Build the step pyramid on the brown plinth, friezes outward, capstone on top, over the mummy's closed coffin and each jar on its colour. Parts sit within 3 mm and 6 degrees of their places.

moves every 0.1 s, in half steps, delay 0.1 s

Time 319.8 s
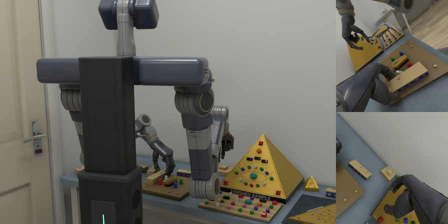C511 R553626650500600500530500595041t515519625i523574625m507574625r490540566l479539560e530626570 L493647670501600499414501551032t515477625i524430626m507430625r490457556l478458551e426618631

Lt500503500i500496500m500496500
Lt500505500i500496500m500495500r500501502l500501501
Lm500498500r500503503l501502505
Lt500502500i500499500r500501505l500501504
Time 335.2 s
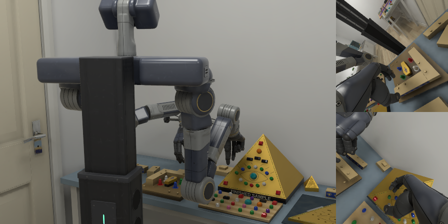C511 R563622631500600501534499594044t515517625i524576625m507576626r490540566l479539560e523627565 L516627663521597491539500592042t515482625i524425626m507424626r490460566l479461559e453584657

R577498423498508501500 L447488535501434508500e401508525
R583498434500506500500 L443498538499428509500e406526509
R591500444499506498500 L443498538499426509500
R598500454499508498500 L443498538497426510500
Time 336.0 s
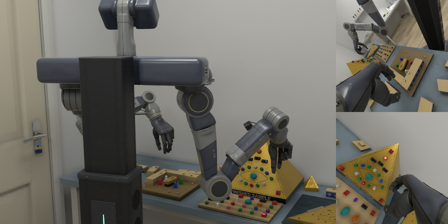C511 R603623606499600501543500590044t515517625i524576625m507576626r490540566l479539560e541624569 L492623680509599506440500580042t515482625i524425626m507424626r490460566l479461559e415594659

R630536508499508498500 L445498542492430507500e447520474
R634548520499508498500 L448500539493434504500e457520473
R636556527499508498500 L456500532494444502500e469520472
R632556535499506498500 L466500524494458502500e486520477
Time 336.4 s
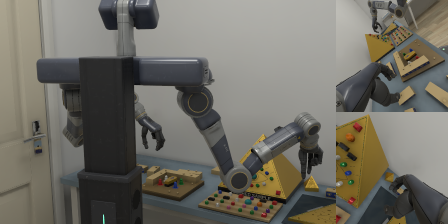C511 R632630608499600500548500588044t515517625i524576625m507576626r490540566l479539560e558617571 L480623689502600503407501537042t515482625i524425626m507424626r490460566l479461559e404599653

R619552540501506496500 L477504514496472501500
R595544535 L486508509498484501500
R563534525501504496500 L492508503
R535520516 L496506499501498502500
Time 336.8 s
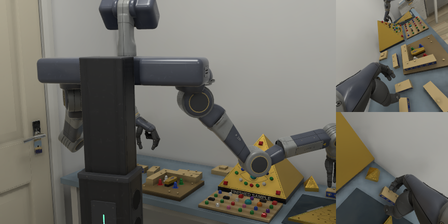C511 R658641615499600500552500586044t515517625i524576625m507576626r490540566l479539560e574605575 L475624693501600500401501514042t515482625i524425626m507424626r490460566l479461559e401602649

R511510509
R499504504499500498500
hold
hold
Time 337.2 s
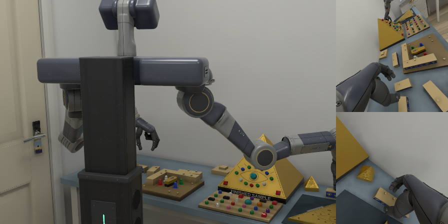C511 R663645617500600500553500585044t515517625i524576625m507576626r490540566l479539560e577601576 L475625693500600500401500513042t515482625i524425626m507424626r490460566l479461559e401603648

R498498501
hold
hold
hold
R499508503
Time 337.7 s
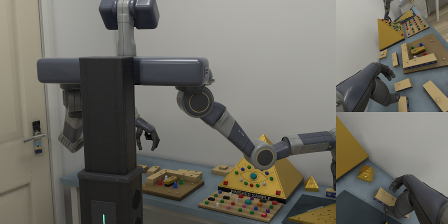C511 R663645617500600500553500585044t515517625i524576625m507576626r490540566l479539560e577601576 L475625693500600500401500513042t515482625i524425626m507424626r490460566l479461559e401603648

R499520504
R499526503
R498524501
R497518499
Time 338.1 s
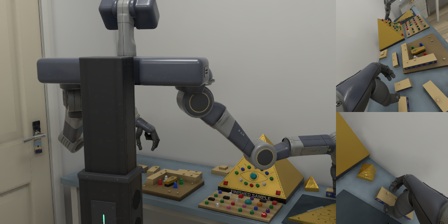C511 R663649618500600500553500585044t515517625i524576625m507576626r490540566l479539560e577601577 L475625693500600500401500513042t515482625i524425626m507424626r490460566l479461559e401603648

R497508499
R497502499
R497498499
hold
hold
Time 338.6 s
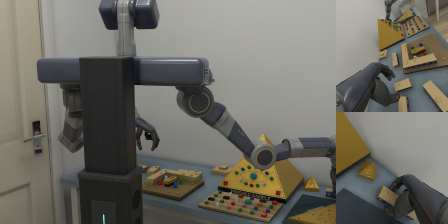C511 R663652618500600500553500585044t515517625i524576625m507576626r490540566l479539560e577601577 L475625693500600500401500513042t515482625i524425626m507424626r490460566l479461559e401603648

hold
Rt500506500i500495500m500494500
hold
Rt500506500i500495500m500494500
Rt500506500i500495500m500494500
Rt500502499i500499499m500499499
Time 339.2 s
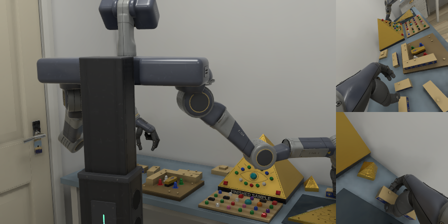C511 R663652618500600500553500585034t515522625i524571626m507571626r490540566l479539560e577601577 L475625693500600500401500513042t515482625i524425626m507424626r490460566l479461559e401603648

Rt501513497i499495499m499494498r500500499l500500499
Rt502525492i499490497m499489495r500500497l500500497
Rt503531489i498485496m499485494
R497492499r500500497l501501497
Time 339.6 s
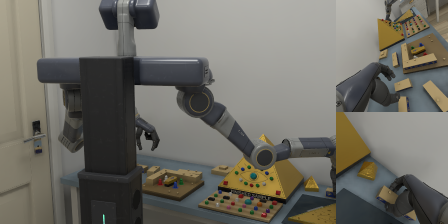C511 R663652618500600500553500585030t516525624i523570625m506570625r490540564l479539558e577601577 L475625693500600500401500513042t515482625i524425626m507424626r490460566l479461559e401603648

R497484499t502530489i499484495m500484494r500500497
R497464499r500500497l501501498
R495438498r500500497l500500498
R485418493
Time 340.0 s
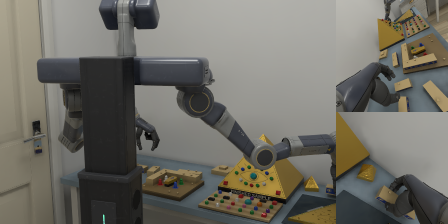C511 R663646618500600500553500585030t515525624i524569625m507570625r490540560l479540555e577601577 L475625693500600500401500513042t515482625i524425626m507424626r490460566l479461559e401603648

R468416486500498500500i498485496m499485494r500501497l500500498
R437434475t503529490i498486497m499485495l500501498
R400460462500496500500
R372482453501492502500t503527491r499501499l500501499
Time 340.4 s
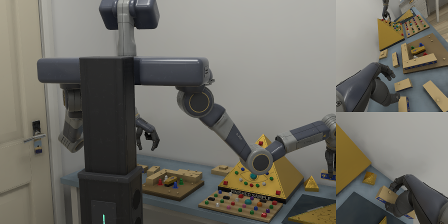C511 R653631614501600500552499585030t515525624i524569625m507570625r490541557l479541552e574605575 L475625693500600500401500513042t515482625i524425626m507424626r490460566l479461559e401603648

R351494447501490502500t503526491i498486496m499486494l500501499
R338500448499486503500t503525492i498487496m499487495r500501499
R336500455499482503500t502524493i498488497r500501499
R342500463499480503500m499488496 L497500499
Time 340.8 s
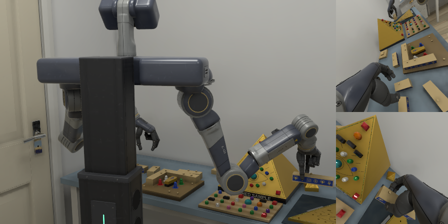C511 R621629603501600500544499590030t515525624i524569625m507569625r490542556l478542551e553620570 L475625693500600500401500513042t515482625i524425626m507424626r490460566l479461559e401603648

R347502472499476503500
R353502478501472502500r500501500
R358500485501470502500
R362500492499466503500t502525492m499487495
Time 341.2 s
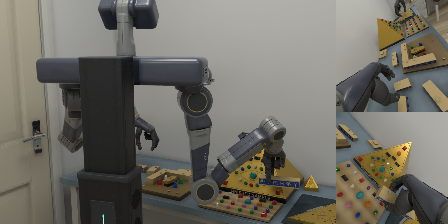C511 R588629598501600500527499596030t515525624i524569625m507569625r490543556l478542551e529626566 L475625693500600500401500513042t515482625i524425626m507424626r490460566l479461559e401603648

R367500501499462503500
R372502510501460502500t503526491i498487496
R377502519501458502500t503527491i498486496m500486495
R382500526499454503500t503528491e423478480
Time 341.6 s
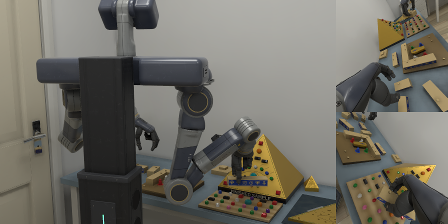C511 R560629599501600500500500600030t515525624i523569625m506569625r490543556l478542551e507625564 L474625693500600500401500513042t515482625i524425626m507424626r490460566l479461559e401603648

R388500532501450502500t503529490i499485496
R393500541501448502500
R398500548501446502500t502528490i499486496
R404500554501444502500
